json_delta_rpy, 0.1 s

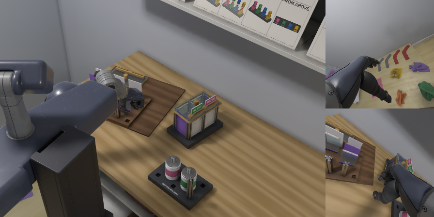R 98 -559 158, 0 1 -100, -30 -95 0, 22, tips 15 21 124, 15 73 125, 6 43 74, -10 40 66, -21 39 59. L 544 -42 338, 0 0 -100, -100 0 0, 96, tips 15 12 123, 21 -106 124, 4 -106 125, -13 -107 122, -28 -104 102. Base. Camera -668 465 1292, 39 -64 -66, -85 -53 1

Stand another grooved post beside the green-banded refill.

{"right": {"position": {"x": 21.9, "y": -9.5, "z": 0.2}, "rotation": {"roll": 0.1, "pitch": -0.1, "yaw": 4.4}}}
